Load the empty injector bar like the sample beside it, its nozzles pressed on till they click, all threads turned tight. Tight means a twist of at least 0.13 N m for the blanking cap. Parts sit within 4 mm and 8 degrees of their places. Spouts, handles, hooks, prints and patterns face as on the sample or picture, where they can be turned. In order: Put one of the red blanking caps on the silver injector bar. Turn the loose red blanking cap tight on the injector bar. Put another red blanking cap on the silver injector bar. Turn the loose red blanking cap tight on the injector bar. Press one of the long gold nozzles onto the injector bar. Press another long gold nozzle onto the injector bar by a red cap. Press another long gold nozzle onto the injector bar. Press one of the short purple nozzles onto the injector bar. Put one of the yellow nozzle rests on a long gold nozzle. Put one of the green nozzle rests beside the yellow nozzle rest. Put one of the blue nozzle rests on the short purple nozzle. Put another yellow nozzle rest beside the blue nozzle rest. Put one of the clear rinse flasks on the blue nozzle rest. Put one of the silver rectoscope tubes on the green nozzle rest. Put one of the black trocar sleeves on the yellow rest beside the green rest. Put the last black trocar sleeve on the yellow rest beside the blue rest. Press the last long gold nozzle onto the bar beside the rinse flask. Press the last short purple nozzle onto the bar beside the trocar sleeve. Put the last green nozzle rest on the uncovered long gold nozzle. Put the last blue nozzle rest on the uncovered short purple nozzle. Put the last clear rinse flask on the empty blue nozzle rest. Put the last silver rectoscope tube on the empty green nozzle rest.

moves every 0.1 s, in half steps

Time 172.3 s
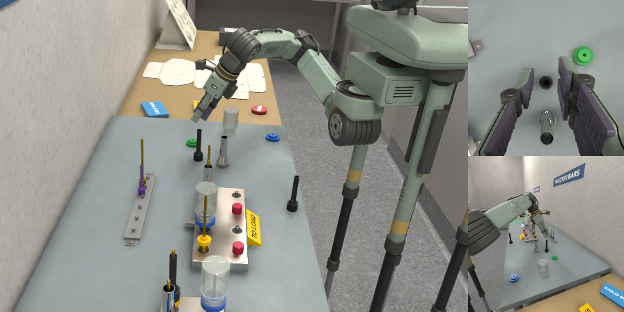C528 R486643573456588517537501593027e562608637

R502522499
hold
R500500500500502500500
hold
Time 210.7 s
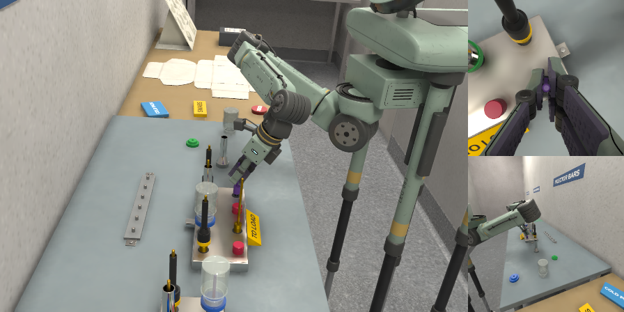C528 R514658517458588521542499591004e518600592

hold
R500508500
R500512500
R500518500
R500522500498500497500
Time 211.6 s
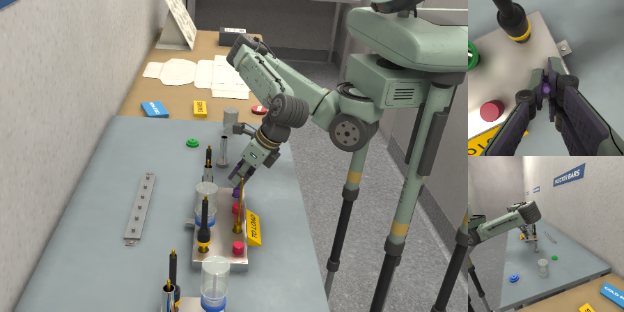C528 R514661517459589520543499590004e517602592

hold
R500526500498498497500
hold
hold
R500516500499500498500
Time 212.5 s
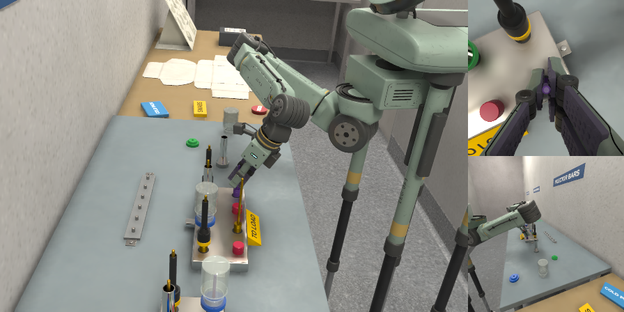C528 R514661517458589520542499591003e518601592

hold
R502500499500500500516
hold
hold
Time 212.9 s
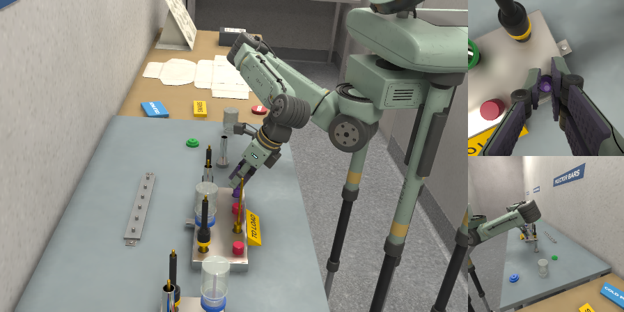C528 R514661517458589520542499591015e517601592

hold
hold
hold
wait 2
R500476500
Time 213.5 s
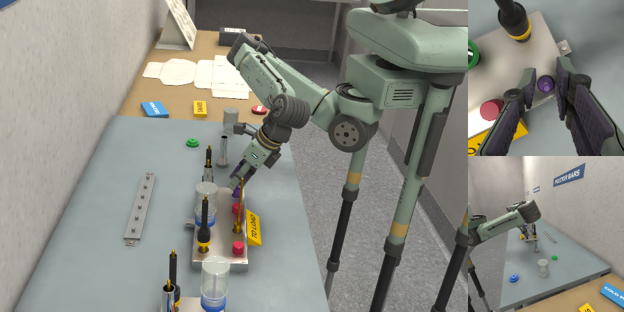C528 R514661517458589520542499591022e517601592

R498448501
R493422508500502500500
R484412519499504498500e525478524
R466420541499506498500e532488546
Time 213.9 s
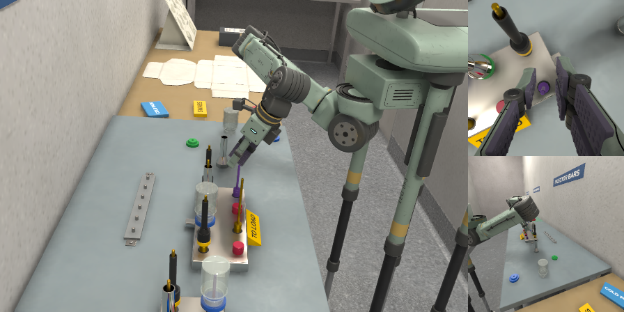C528 R513646519459589520543500590022e521597595

R448438564499508498500e540500563
R436468578500510497500e554496575
R429488586499510496531e555504574
R430496587499510498500e545522566
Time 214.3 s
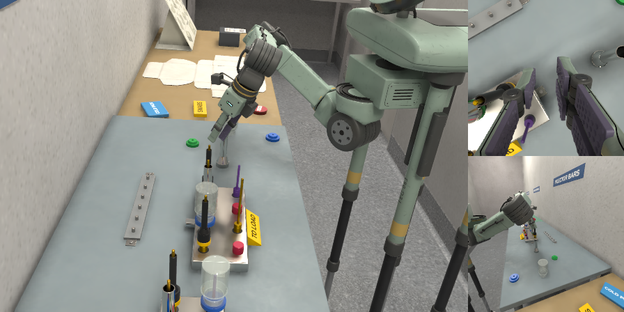C528 R500637534463590522549499587023e531597610

R433500590499510498500e542528563
R440502597499512498500e560504557
R453500600498512497500e562502553
R462500606498512497500e558514551
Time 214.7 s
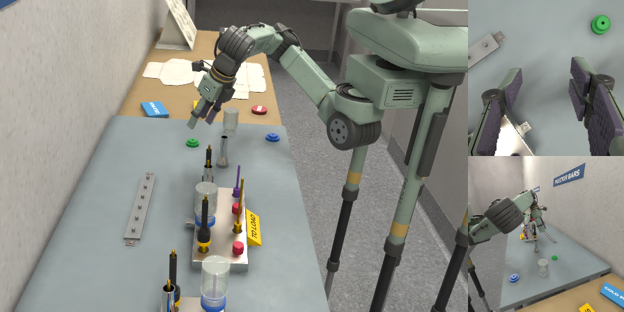C528 R488637555467591523556500583053e542601622

R470502610498510497500e553530550
R477502612499510498500e555530546
R484504609499512498500e564510539
R488516607499512498500e570498533
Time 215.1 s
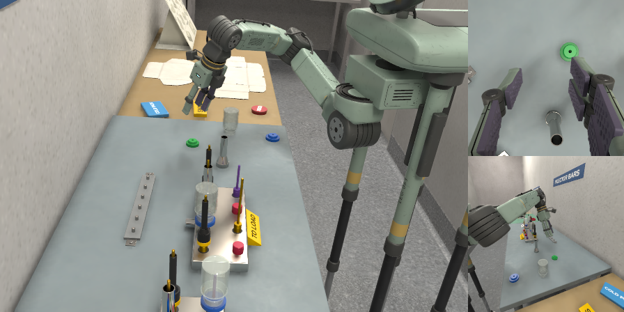C528 R482638581471593524564500577053e555605632

R488534601499510498500e558512531
R492564576499508498500e536536528
R493588548499508498500e520546523
R497590522499506498500e509542516
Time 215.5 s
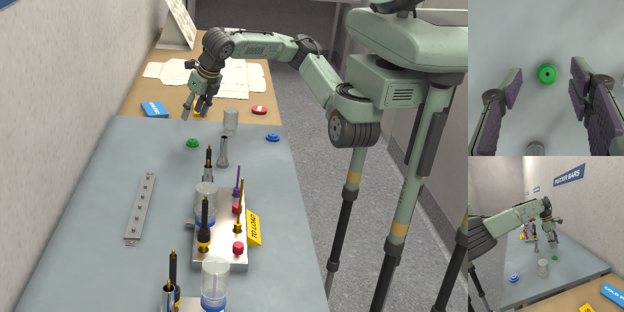C528 R480653596474594524568500573053e564611638

R500580507499504498500
R502560499500504500500
R500548497
R499524498
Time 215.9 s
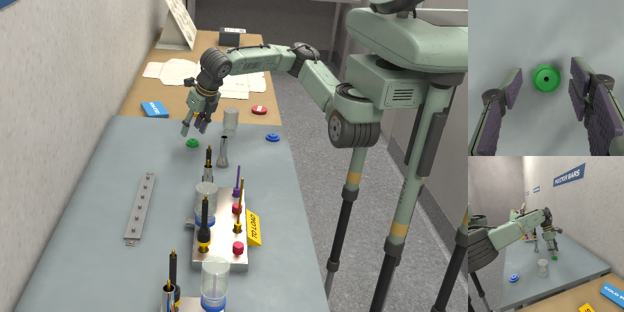C528 R480665596475594524570500572053e564618640

hold
hold
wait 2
R501518502
R501534502
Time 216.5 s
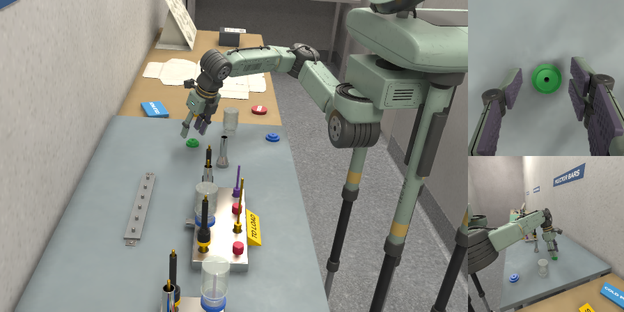C528 R481667596475594524570500572053e564620640

R501536502
R500528500
R502516499
Re503496500
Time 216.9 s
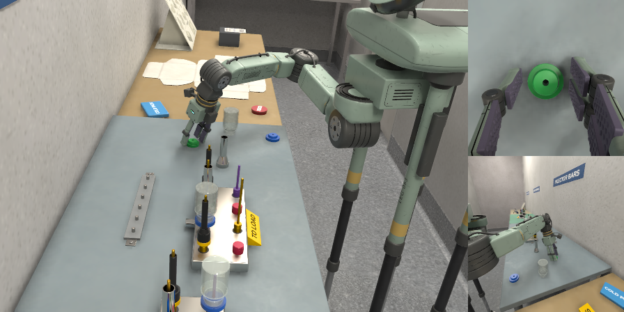C528 R481673596475594524570500572053e564623641

R500500500
hold
R500500500500500500460
R500500500500500500460
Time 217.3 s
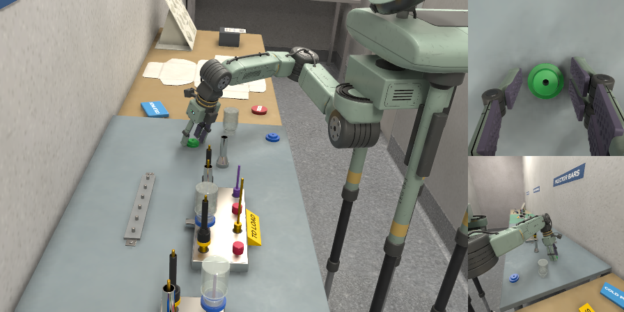C528 R481673596475594524570500572053e564622640

R500500500500500500460
R500500500500500500460
R499502498498500501460
R500502500498500501490
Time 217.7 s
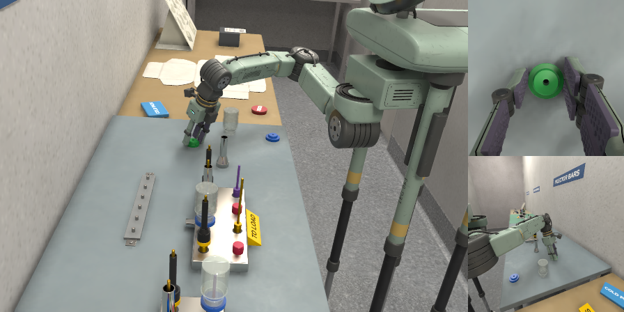C528 R481673596475594524570500572039e564622641

R500502500500500500490
R500502500500500500490
hold
hold
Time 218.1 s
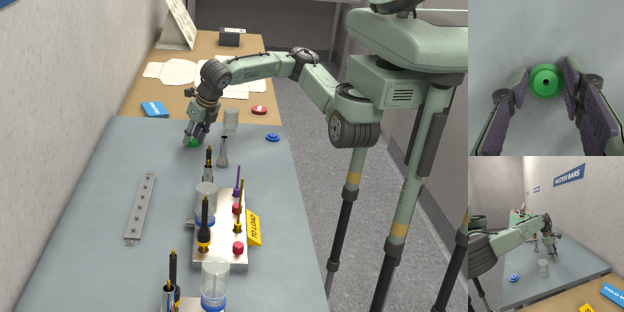C528 R481673596475594524570500572038e564622641

hold
hold
R497476500500498500500
R499448498500496500500
R500420497500490500500
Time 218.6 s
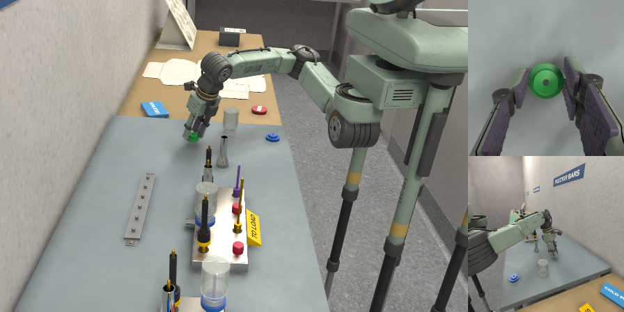C528 R481665596474594524568500573038e564620640

R502406493500486500500e507456492
R506396481500480500500e503450488
R510394467500478500500e496454485
R516404451500476500500e490458483
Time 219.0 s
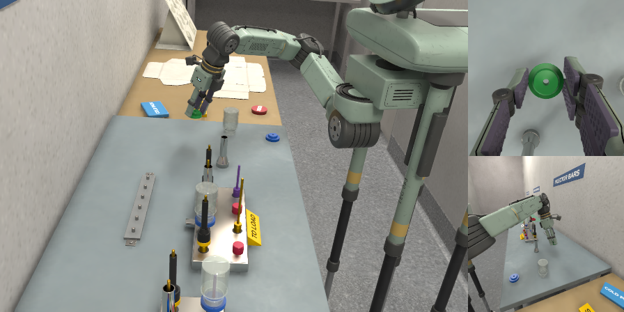C528 R482643591471594519556500583038e565611638

R519414436500472500500e483462480
R524434419500470500500e476466478
R526450408500470500500e469470476
R530468400500470500500e465474474
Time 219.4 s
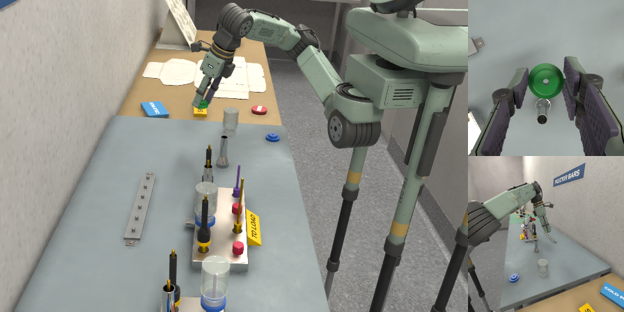C528 R488630573467593513537500593038e561603634

R532482393499468498500e458480471
R532492393499468498500e456484471
R534496392499468498500e452484466
R532500393500468500500e451484462
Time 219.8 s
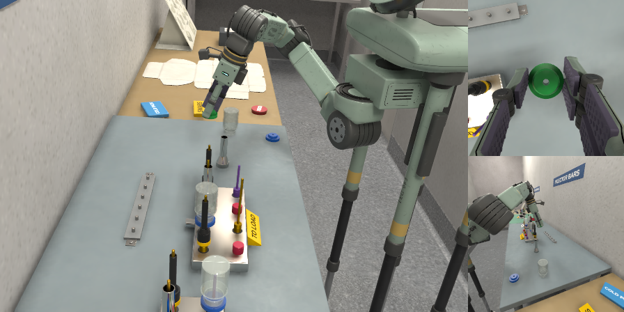C528 R494628553466594506517500598038e551599627

R532502393500468500500e450482457
R533502390499470498500e448480451
R534500392497470500500e449480446
R534500392497472500500e433496438
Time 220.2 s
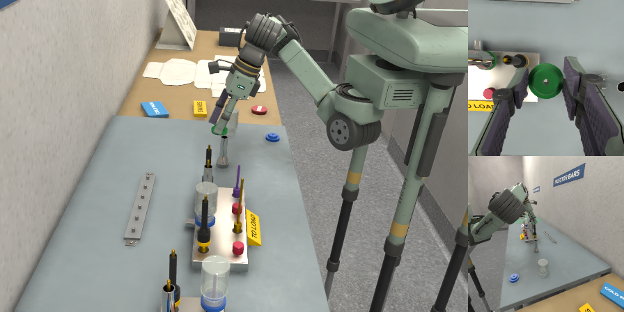C528 R502628527465594498492499600038e540594616

R534500392497474500500e423506428
R532502393500476500500e430502420
R532502396500478500500e431508412
R529500408500482500500e444506419
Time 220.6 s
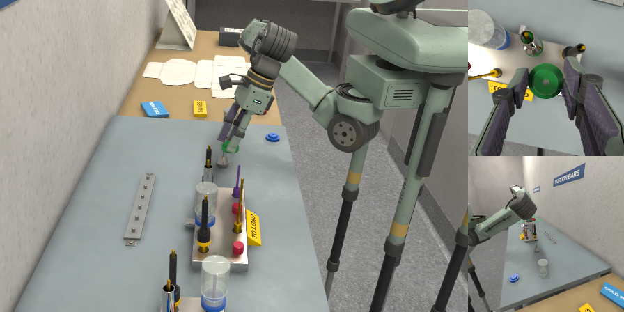C528 R509628505466594492475500597038e525594599

R524500422497486500500e466494431
R518502444498490501500
R513502460
R506502481
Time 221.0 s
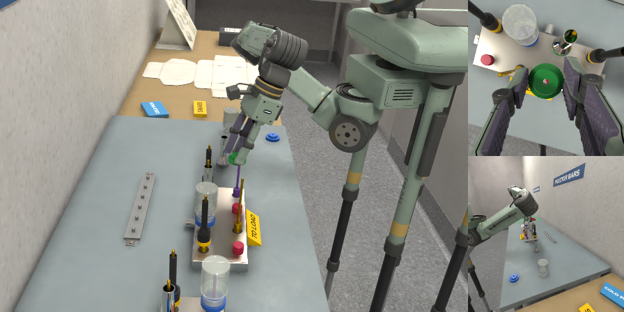C528 R512629493466594490470500595038e520593587

R502500493499498498500
hold
hold
R504502482e488506477
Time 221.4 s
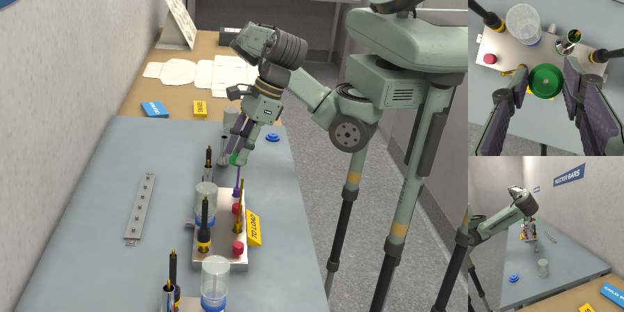C528 R513629493467594489469500595038e519593587

R507504462e474514452
R510504450501502502500e477506440
R510504450e489492446
R510502460e496490461
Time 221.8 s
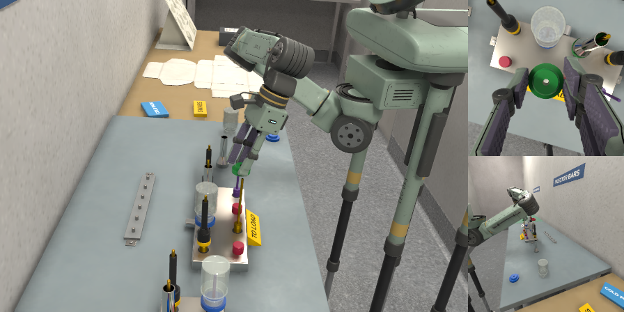C528 R515629483466594490470499595038e515594576

R507502470e497492472
R502504486
R499506496
R500510500
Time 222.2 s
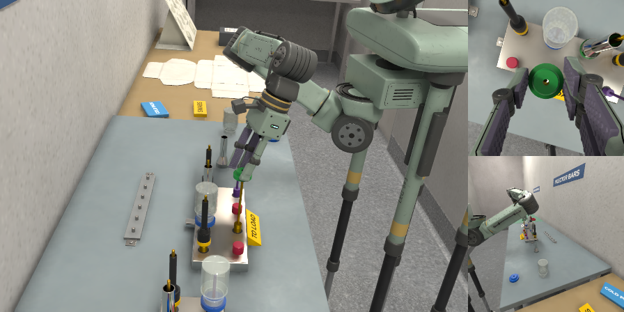C528 R515631480466594490470500595038e515593572

R500512500
R500508500
hold
hold
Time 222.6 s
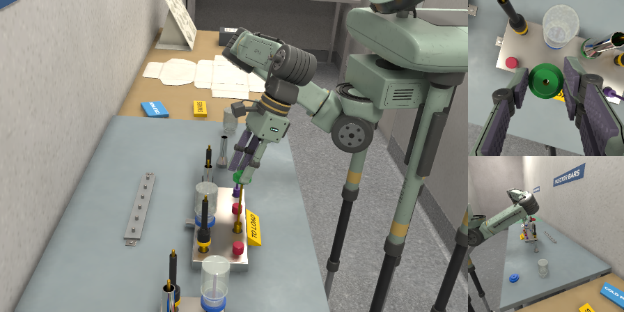C528 R515632480466594490470500595038e514594572

R500526500
R499554498
R499578498e486528505
R500590500e488530507
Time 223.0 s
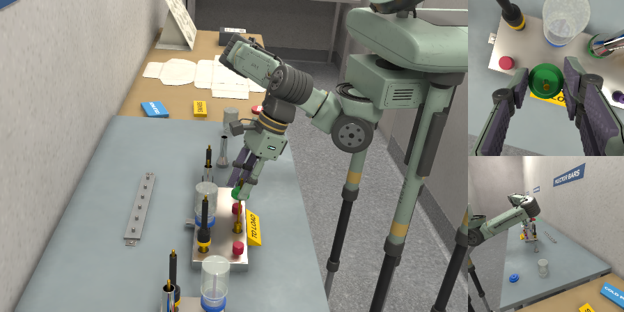C528 R515645480466594490470499595038e512597572

R500588500e486532505
R500574500e487530502
R500556500e490524500
R500538500e493516500
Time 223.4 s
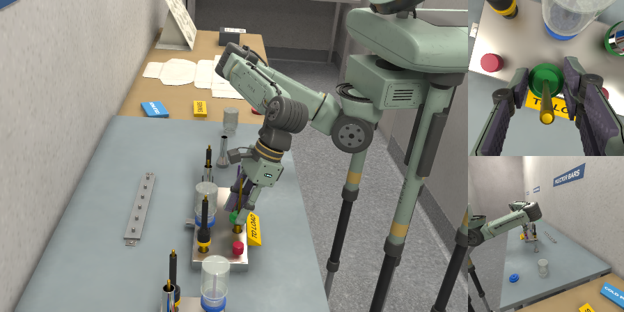C528 R515659480466594490470500595038e510604573

R500520500
hold
hold
R500500500500500500512
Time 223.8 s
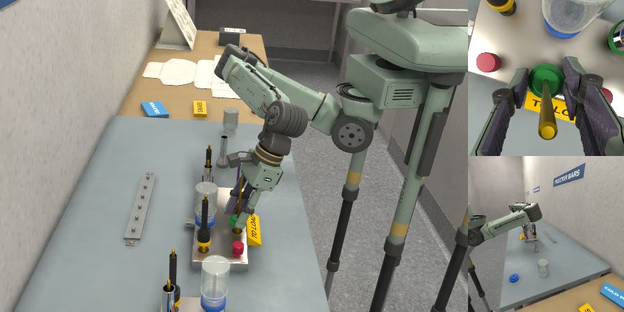C528 R515661480466594490470500595038e509605573

hold
hold
hold
hold
hold
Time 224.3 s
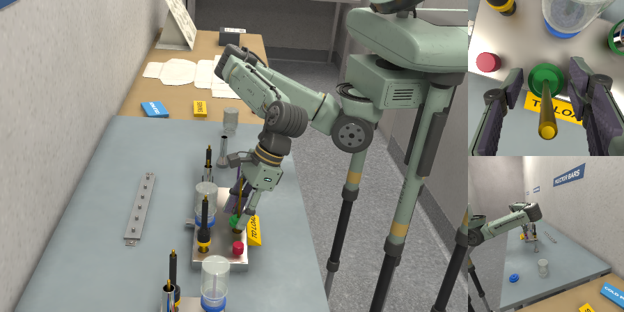C528 R515661480466594490470500595050e509605573

R501480502
R504460502
R506440501
R504426502e514468502
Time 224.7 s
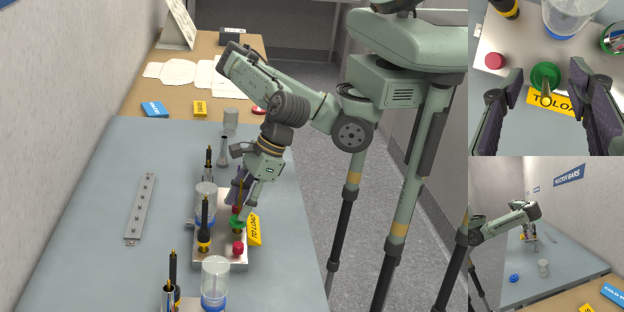C528 R516653480466594490470500595050e510602573

R501414502e518462501
R500412500e516466498
R500420500e514470495
R500430500e514472495
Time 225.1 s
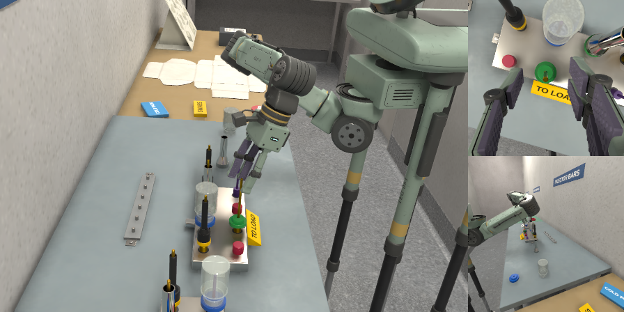C528 R516635480466594489470500595050e514595573

R500444500e511478494
R499458498e508484494
R499478498e505492496
Re503496500
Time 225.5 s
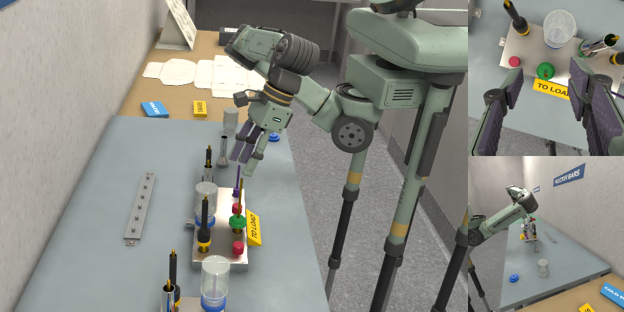C528 R516626480466594490470500595050e516591572

hold
R500500500
B499500500
B495505500
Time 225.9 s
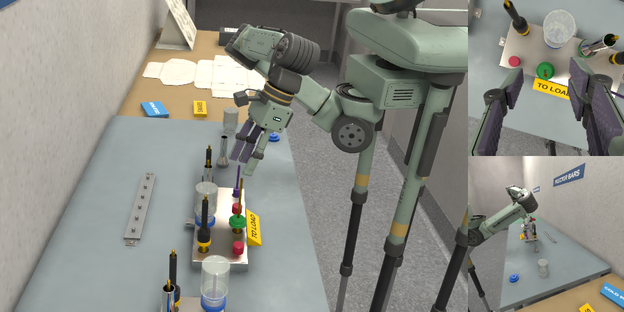C528 R516626480466594490470500595050e516591572

B487513500
B477522500
R503500498500500500500 B469529501
B463534501
